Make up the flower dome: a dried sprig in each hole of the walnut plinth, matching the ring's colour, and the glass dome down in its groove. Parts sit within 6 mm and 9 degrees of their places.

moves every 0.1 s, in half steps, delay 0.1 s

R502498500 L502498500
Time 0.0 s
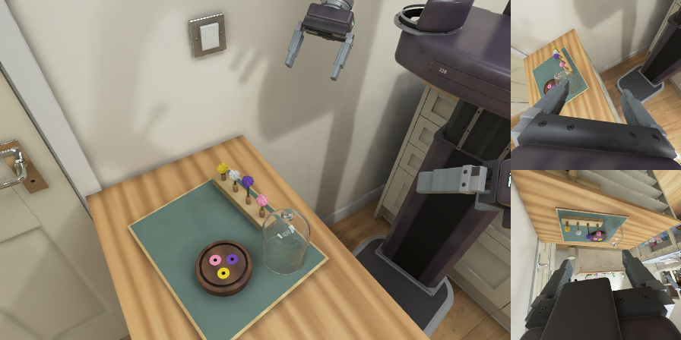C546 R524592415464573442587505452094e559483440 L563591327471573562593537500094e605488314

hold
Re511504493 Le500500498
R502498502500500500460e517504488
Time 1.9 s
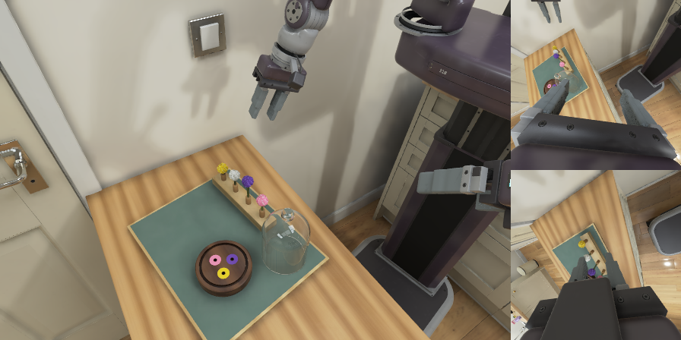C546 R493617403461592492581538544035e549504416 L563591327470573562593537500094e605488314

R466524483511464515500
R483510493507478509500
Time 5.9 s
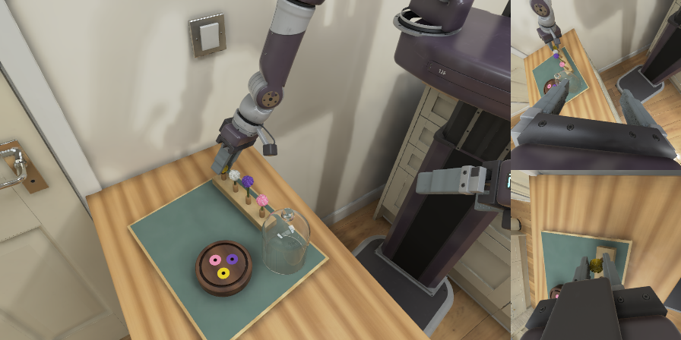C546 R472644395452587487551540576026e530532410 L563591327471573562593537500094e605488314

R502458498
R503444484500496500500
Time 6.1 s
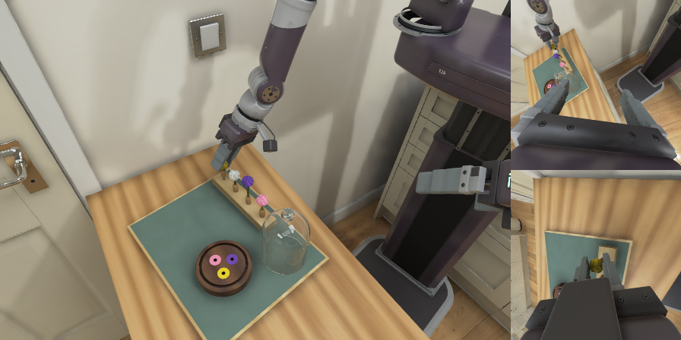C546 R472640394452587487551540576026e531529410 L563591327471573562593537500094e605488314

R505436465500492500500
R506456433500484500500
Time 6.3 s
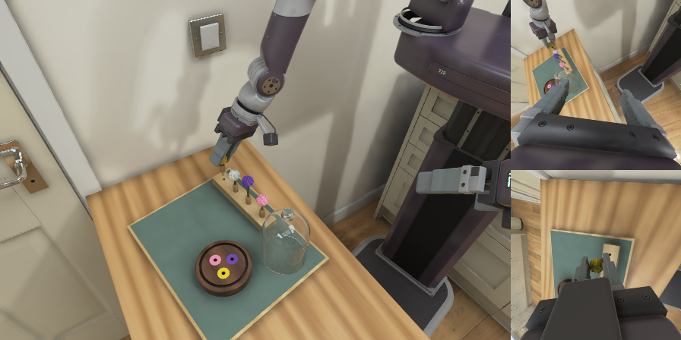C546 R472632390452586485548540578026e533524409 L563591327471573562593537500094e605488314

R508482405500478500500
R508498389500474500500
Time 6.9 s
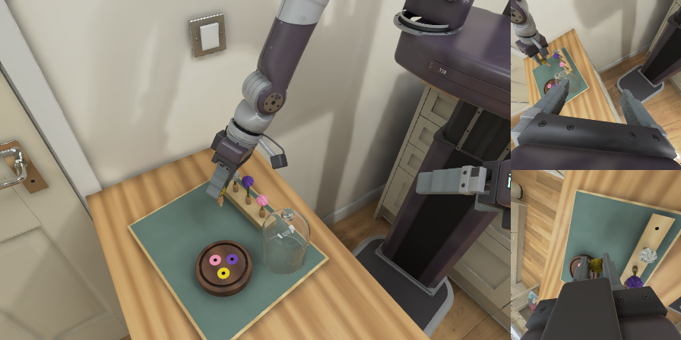C546 R474633356458587474527539588026e532525393 L563591327471573561593537500094e604487314

R514504384498478500500e490514433
R512502386498478500500e498520438
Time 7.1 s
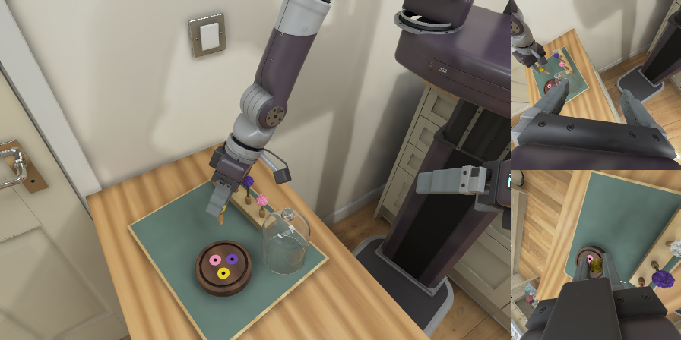C546 R474633347459587471521539589026e530526387 L563591327470573561593537500094e605488314

R512504392498480502500e507532449 Le500502500
R513516421500486500500e511544463 Le500500500
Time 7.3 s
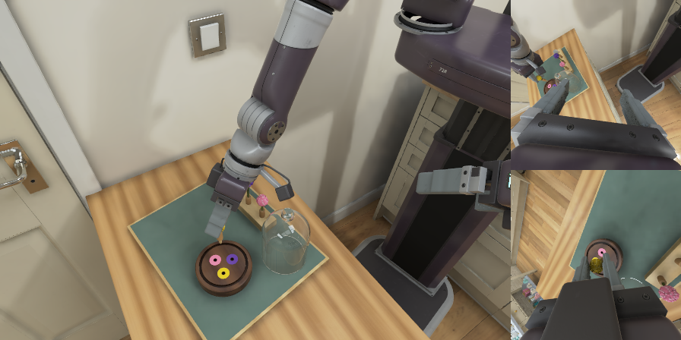C546 R475633336461587469515539591026e531529381 L563591327470573561593537500094e605488314

R510526451500492500500
R508526475
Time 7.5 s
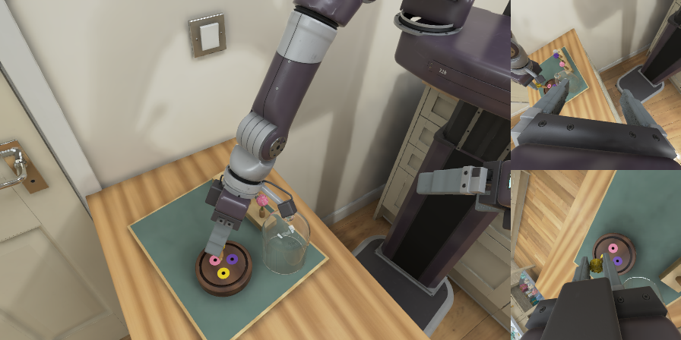C546 R475636330462587468512539591026e531533379 L564591327471573562593537500094e605487314

R503518492
hold
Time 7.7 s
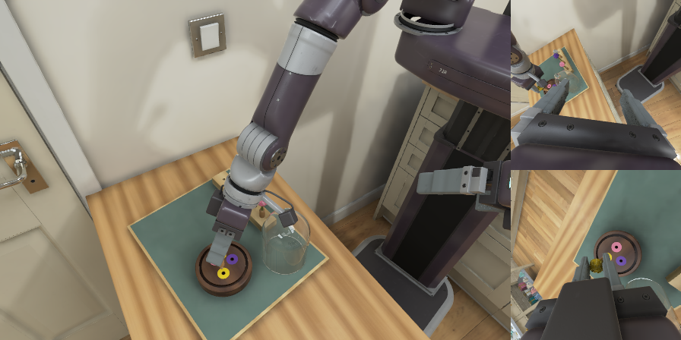C546 R476638329462587468512539591026e531536378 L563591327471573562593537500094e605488314

R504502502
R504500502
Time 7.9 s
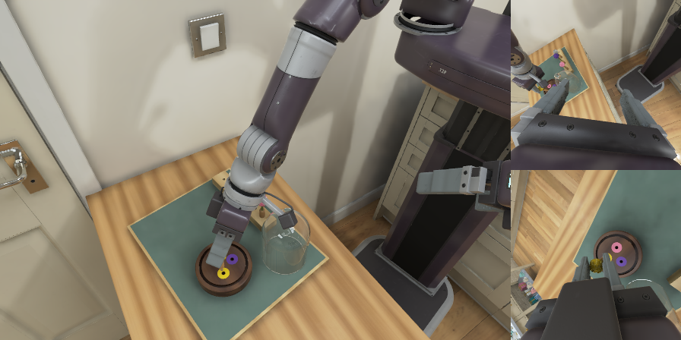C546 R476639329462587467512539591026e531536378 L563591327471573562593537500094e605488314

hold
hold
R504504500
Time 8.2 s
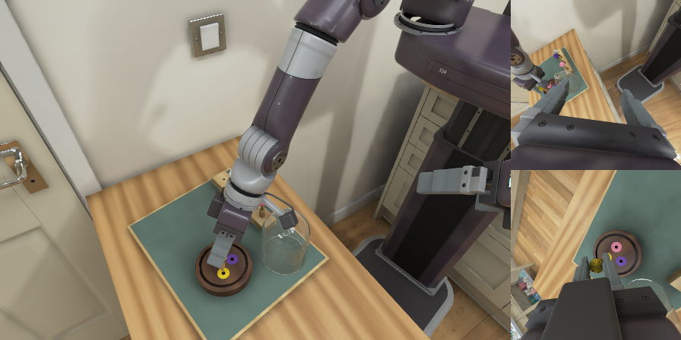C546 R476639329462587467512539591026e531536378 L563591327471573562593537500094e605488314

R506508499
R506514499
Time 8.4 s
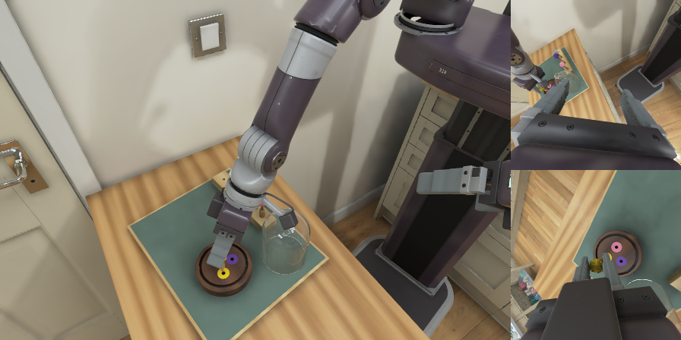C546 R476640329462587467512539591026e532537378 L563591327471573562593537500094e605488314

R502516500
R502520502
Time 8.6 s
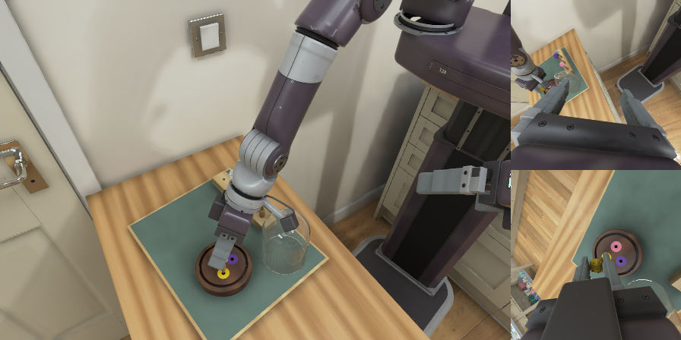C546 R476642329462587467512539591026e532539378 L563591327471573562593537500094e605488314

R502518502
R502514500
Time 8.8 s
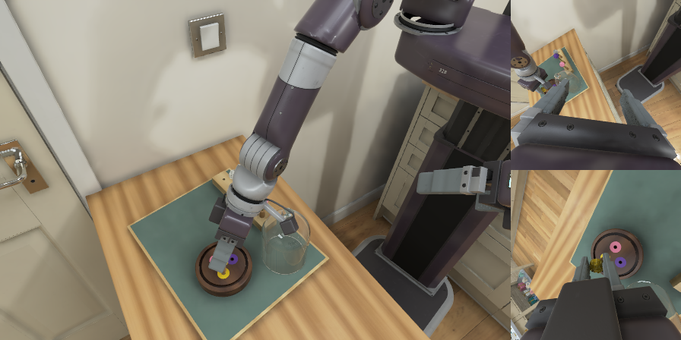C546 R476644329462587467512539591026e532541378 L563591327471573562593537500094e605488314

R502510500
R502504502
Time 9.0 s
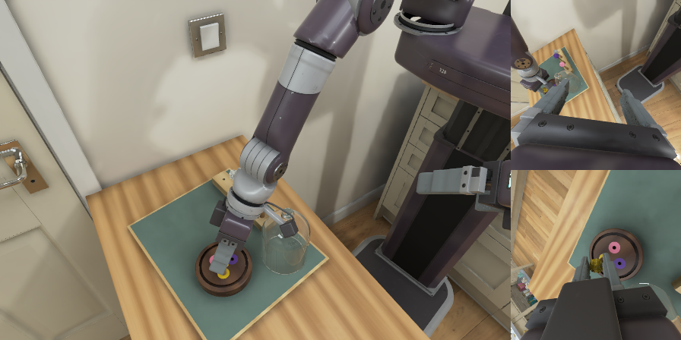C546 R476645329462587467512539591027e532542378 L563591327471573562593537500094e605488314

hold
hold
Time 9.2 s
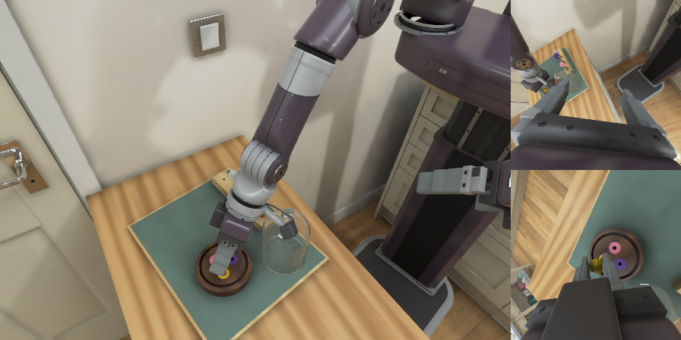C546 R476645329462586467512540591026e532543378 L563591327471573562593537500094e605488314

R502502504500500500507
hold
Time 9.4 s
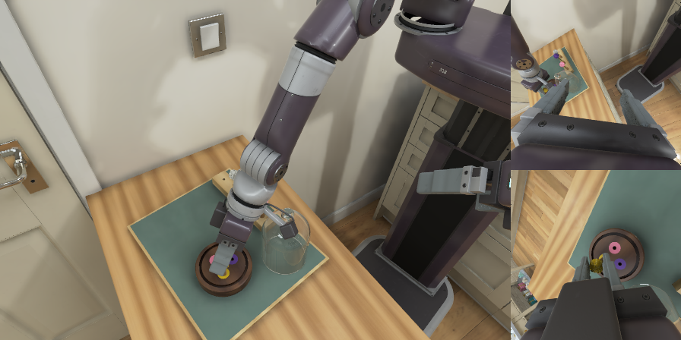C546 R476645329462586467512540591032e532543378 L563591327471573562593537500094e605488314

hold
hold
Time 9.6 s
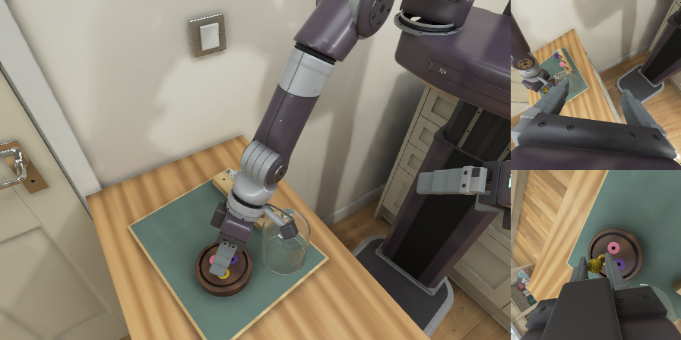C546 R476646329462586467512540591033e532543378 L563591327471573562593537500094e605488314

R502492502e489488493 Le498502500
R503484506e483470487 Le500502500
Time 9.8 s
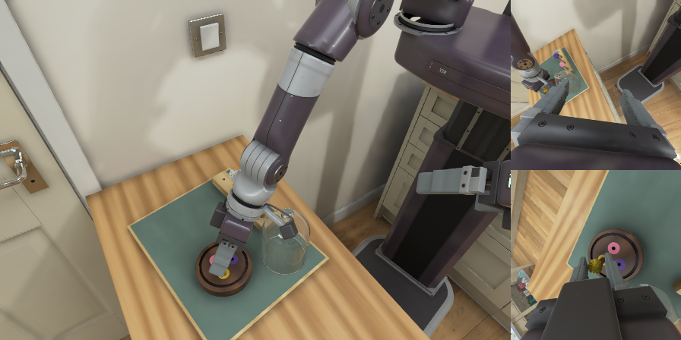C546 R476645329462586467512540591033e531542378 L563591327471573562593537500094e605488314

R503472512e481456490 L502498502e500502500
R504462518500502500500e490452499 Le500502500
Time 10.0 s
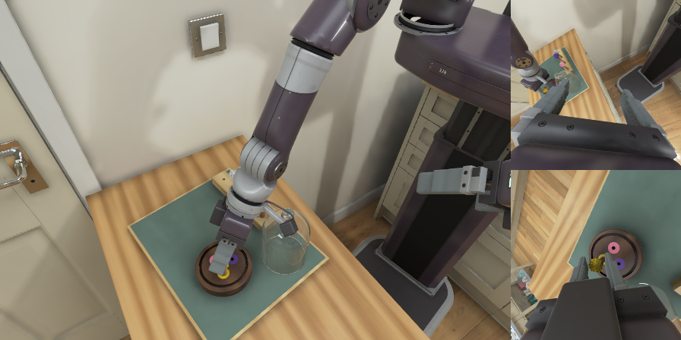C546 R476643330462586467511540591033e529537377 L563591327470573562593537500094e605488314

R510452525e501446508 Le500500500
R521446536500504500500e510438517 Le500500500
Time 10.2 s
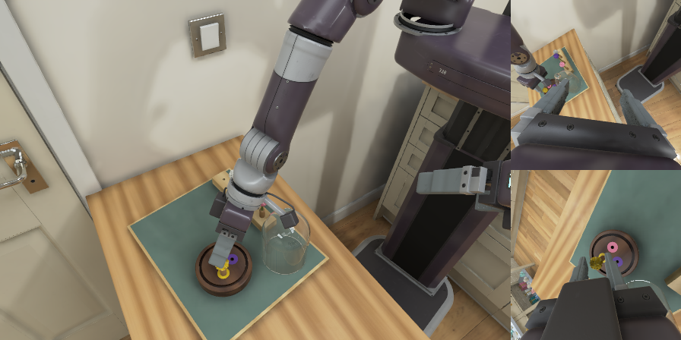C546 R477639332462586467512540591033e529532378 L563591327471573562593537500094e605488314

R533444549500504500503
R544450564502504500500
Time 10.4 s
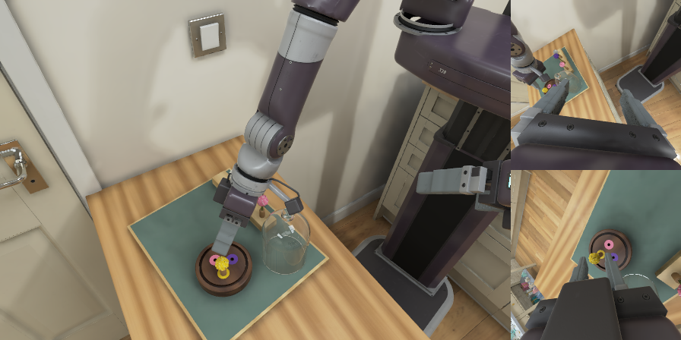C546 R480633337461586467513540590036e531524380 L563591327471573562593537500094e605488314

R551462576502506500500
R556478581502508498500
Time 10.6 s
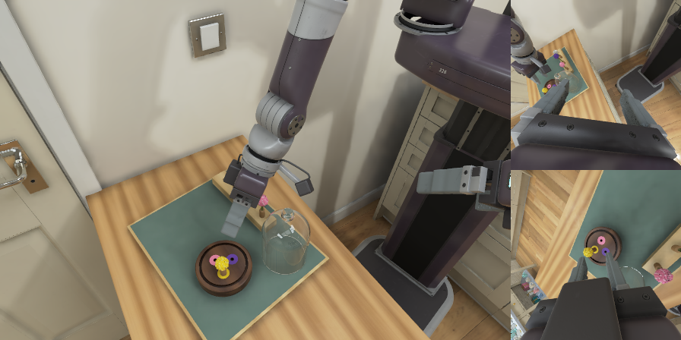C546 R485628344461586468515540590036e533518383 L563591327471573562593537500094e605488314

R556492585502508498500
R556498585500508498500
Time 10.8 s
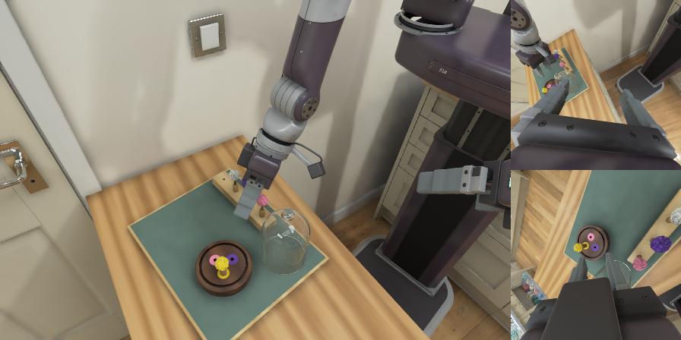C546 R492627355460587470518540590036e535514387 L563591327471573562593537500094e605488314

R554504584500508500500
R549512578502508500500
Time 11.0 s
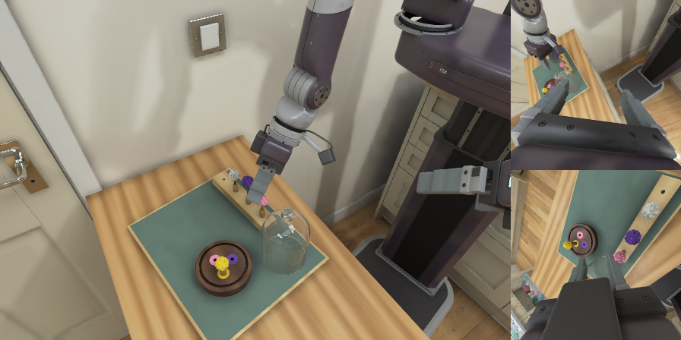C546 R496628361460586470520540589036e536512390 L563591327471573562593537500094e605488314

R533522557502508500500
R510530523
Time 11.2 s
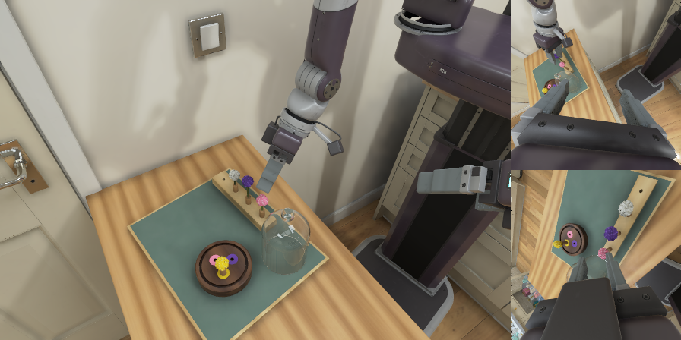C546 R500630368459587472523540589036e536512392 L564591327471573562593537500094e605488314

R494530503
R494518497
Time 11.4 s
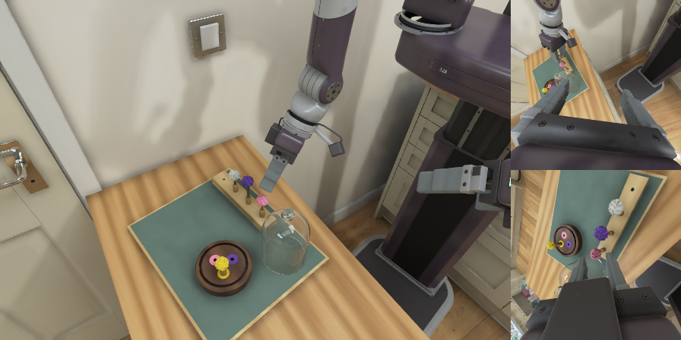C546 R499634368459587472523539589036e535516392 L563591327471573562593537500094e605488314

R498506498
hold
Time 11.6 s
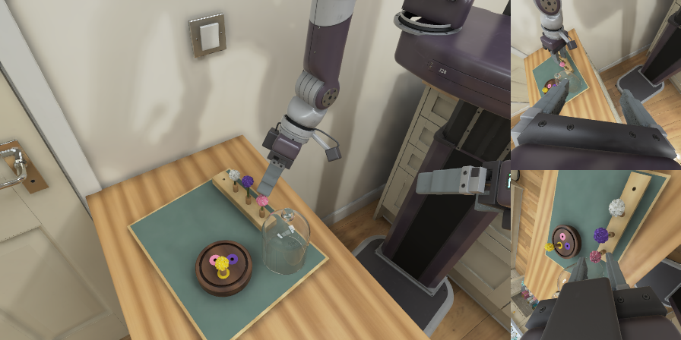C546 R499634368459587472523539589036e534516392 L563591327471573562593537500094e605488314

hold
hold
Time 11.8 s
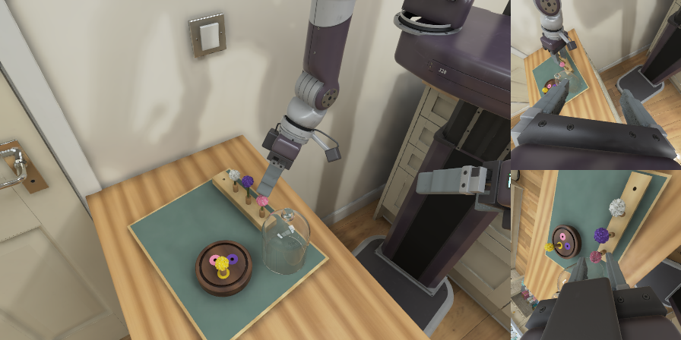C546 R499634368459587472523539589036e534517392 L563591327471573562593537500094e605488314

hold
R498508496
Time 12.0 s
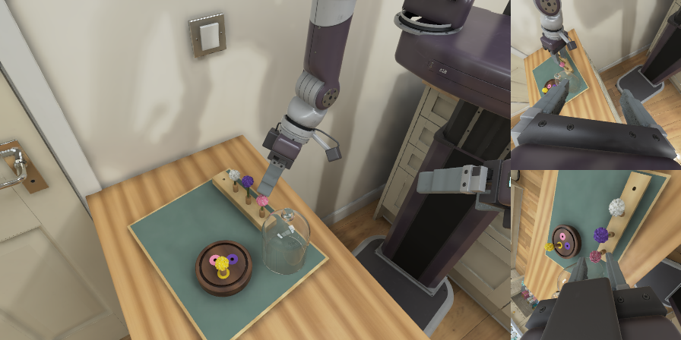C546 R499634368459587472523539589036e534517391 L563591327471573562593537500094e605488314

R495520490
R491532489
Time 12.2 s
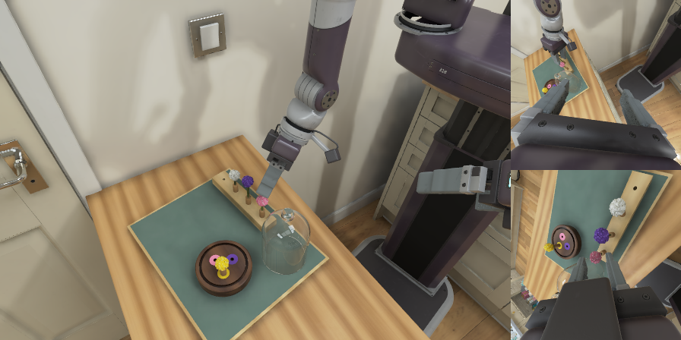C546 R498636367459587472523539589036e534519391 L563591327471573562593537500094e605488314

R487534489500500500497
R489524493500500500496
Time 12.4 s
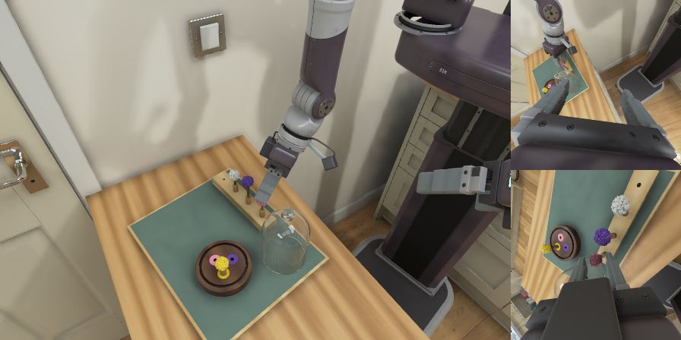C546 R496641365459587473523539589032e532523389 L563591327471573562593537500094e605488314

R496510496500500500497
R500502500
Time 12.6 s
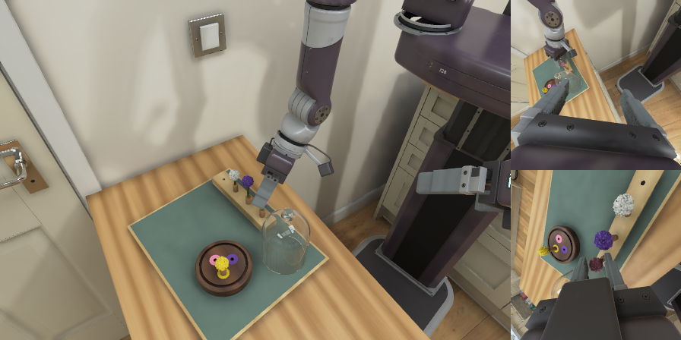C546 R496642365459587473523539589030e532524389 L563591327471573562593537500094e605488314

R502498502500500500497
R502498502
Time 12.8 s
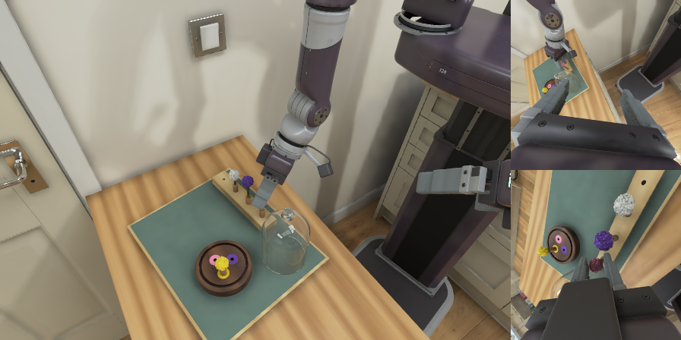C546 R496642365459587473523539589027e532524389 L563591327471573562593537500094e605488314

R502498500500500500497
hold
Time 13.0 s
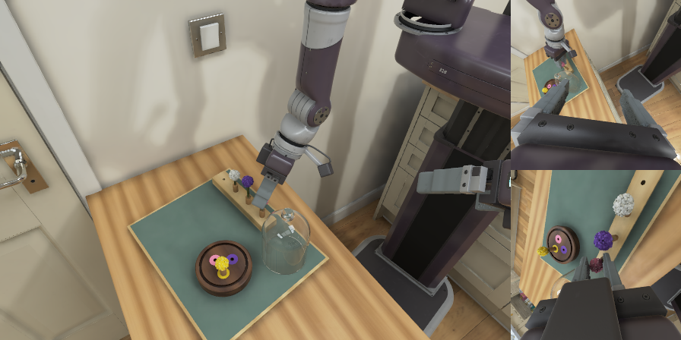C546 R496642365459587473524539589027e532524389 L563591327471573562593537500094e605488314

hold
hold
R500490502
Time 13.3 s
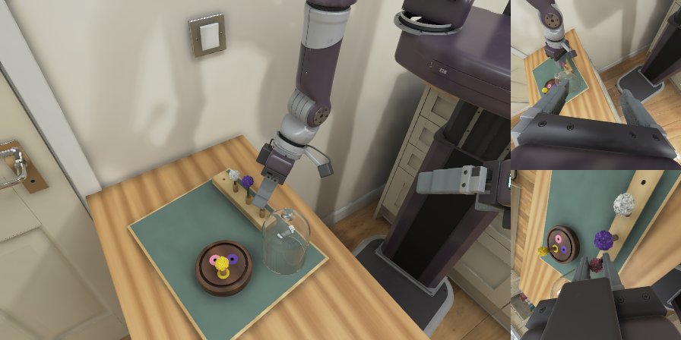C546 R496642365459587473524539589027e532524389 L563591327471573562593537500094e605488314

R500482502
R502468502
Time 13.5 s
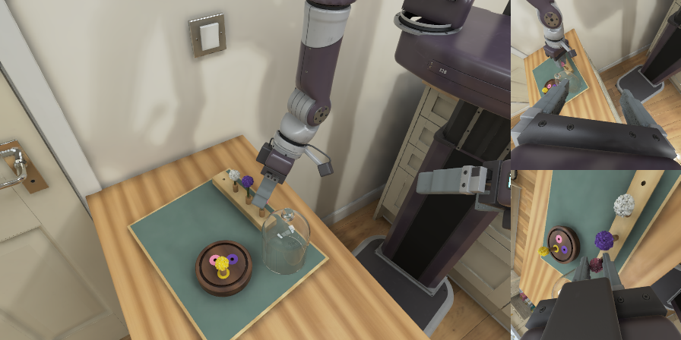C546 R496640365459587473523539589027e532523389 L563591327471573562593537500094e605488314

R500460498
R489454485500498500500
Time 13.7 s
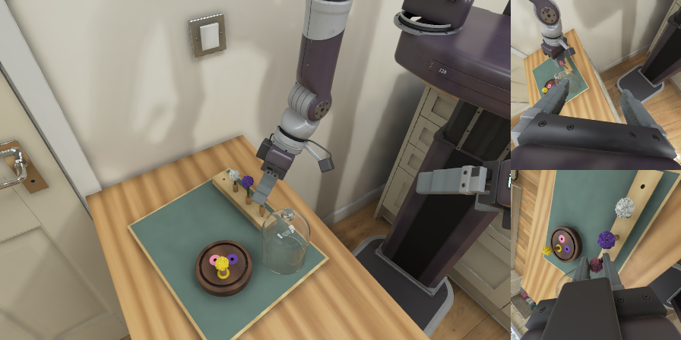C546 R496636365459587473523539589027e533519390 L563591327471573562593537500094e605488314

R473458468500496500500
R457472446500496500500
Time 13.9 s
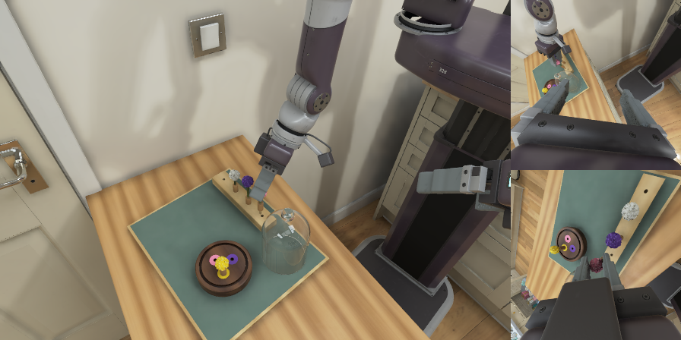C546 R492631361459587472522539589027e534516390 L564591327471573562593537500094e605488314

R446486431500494500500
R439492425500494500500
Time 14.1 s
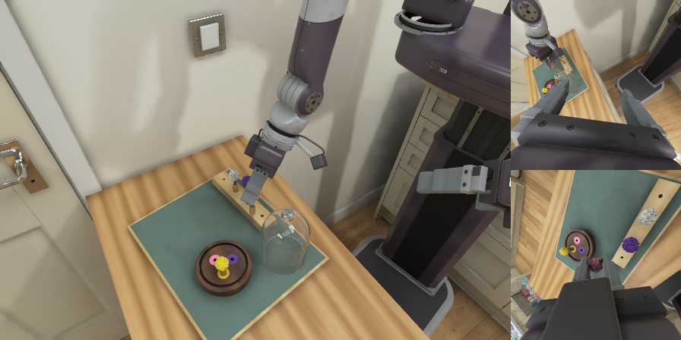C546 R487631355460587472521539590027e533517387 L563591327470573562593537500094e605488314

R437494425498494500500
R441494427498494500500
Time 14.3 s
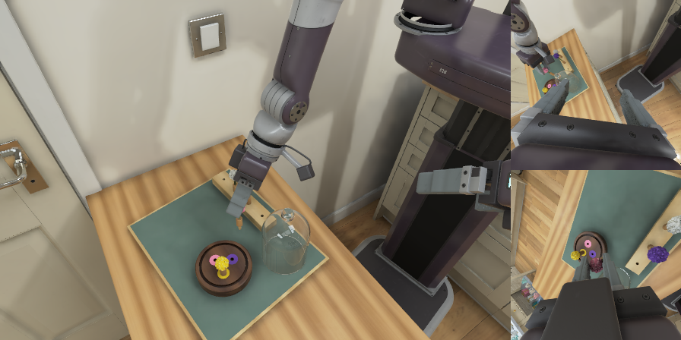C546 R481630347461587471519539590027e531519385 L563591327471573562593537500094e605488314

R446498433
R461510451e492548483 Le498502498
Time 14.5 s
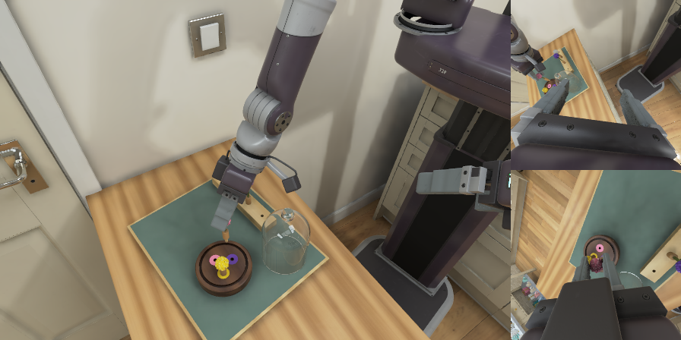C546 R474630340461587470518539590027e529523382 L563591327470573562593537500094e605488314

R477524472500498502500e497552492 Le498500498
R493524489e498536498
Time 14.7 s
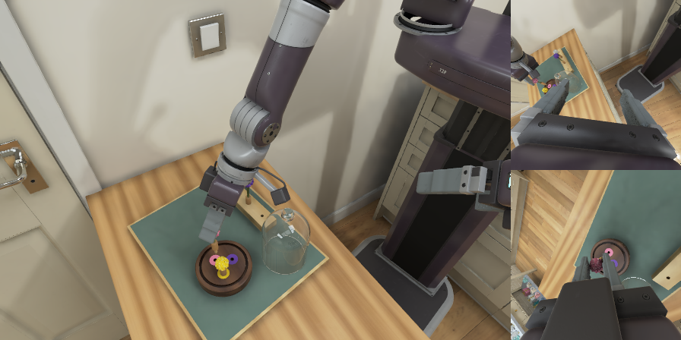C546 R472632336461587470517539591027e529528381 L563591327471573562593537500094e605488314

R500514498e496520498
R502506500498500500500e498508500
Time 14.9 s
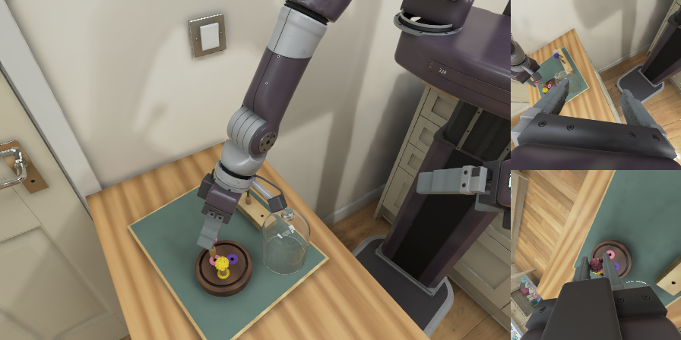C546 R471634336461587470517539591027e528530381 L563591327471573562593537500094e605488314

Re498506500
hold
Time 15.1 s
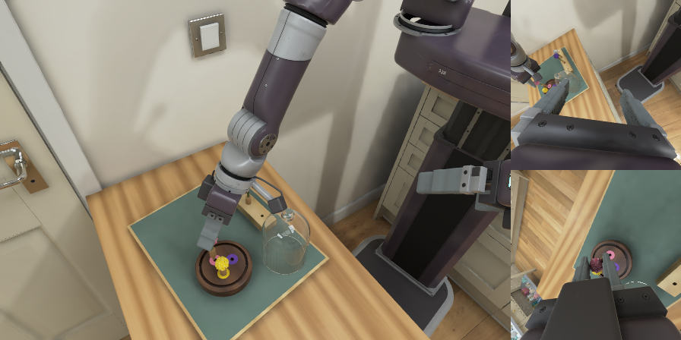C546 R471635335461587470517539591027e528531380 L563591327471573562593537500094e605488314

hold
hold
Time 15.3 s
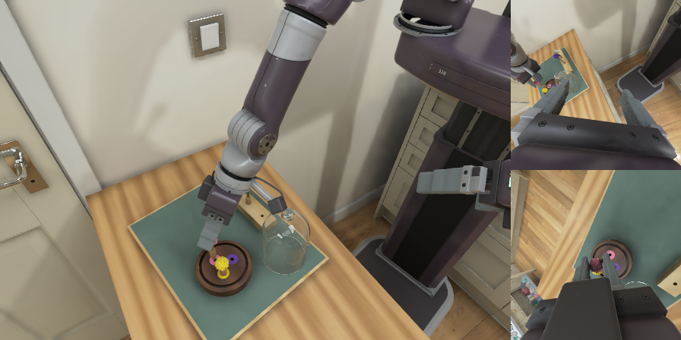C546 R471635335461587470517539591027e528531380 L563591327471573562593537500094e605488314

R503504506
R503508508
R505514508
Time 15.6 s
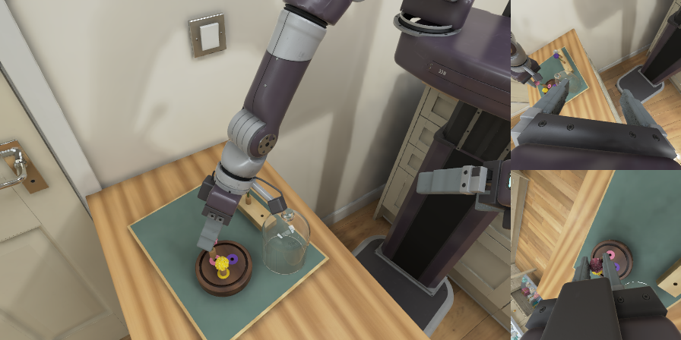C546 R471636336461587470517539591027e528531381 L563591327471573562593537500094e605488314

R502516504
R502518502
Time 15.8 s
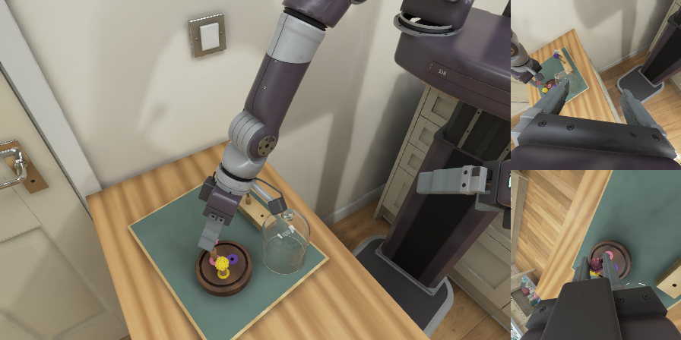C546 R472637336461587470517539591027e528533381 L563591327471573562593537500094e605488314

R502518502
R502516502
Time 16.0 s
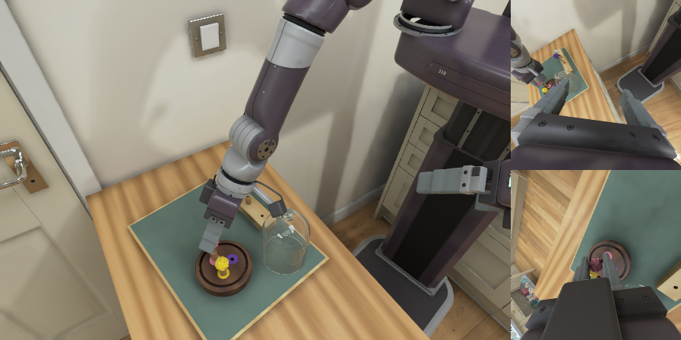C546 R472639336461587470517539591027e528535381 L563591327471573562593537500094e605488314

R500510502
R502504502
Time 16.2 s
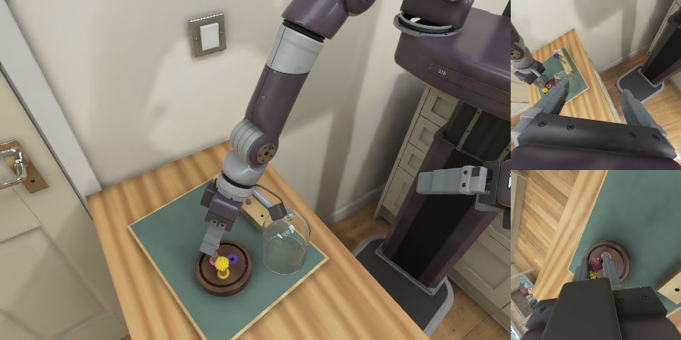C546 R471641336461587470517539591027e528536381 L563591327471573562593537500094e605488314

hold
hold
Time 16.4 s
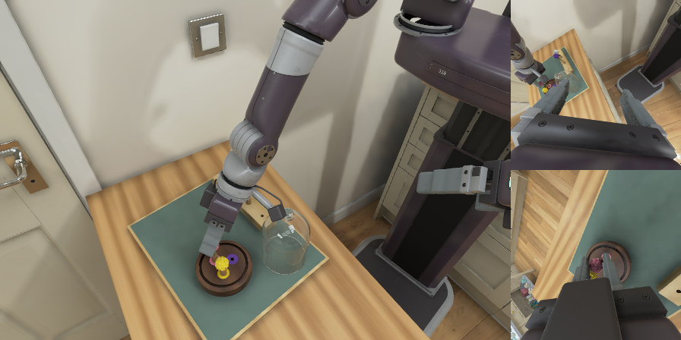C546 R472641336461587469517539590027e528537381 L564591327470573562593537500094e605488314

hold
R502502502500500500507
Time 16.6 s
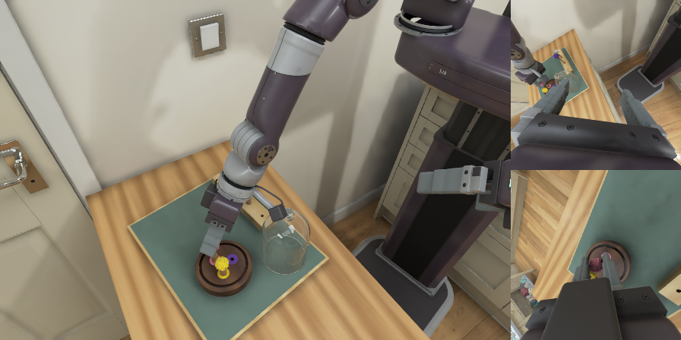C546 R471641336461587469517539590027e528537381 L563591327471573562593537500094e605488314

hold
hold
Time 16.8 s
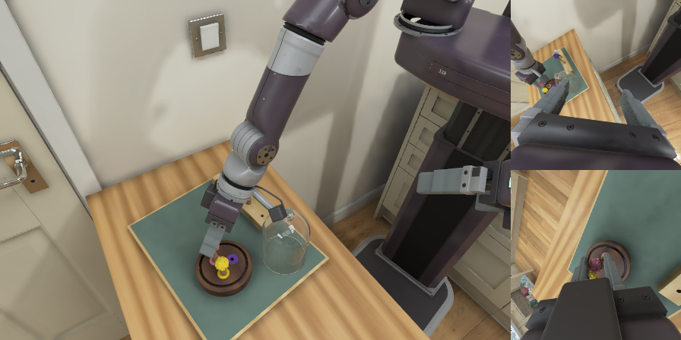C546 R472642336461587469517539590034e528537381 L563591327471573562593537500094e605488314

R500498502
R501492506
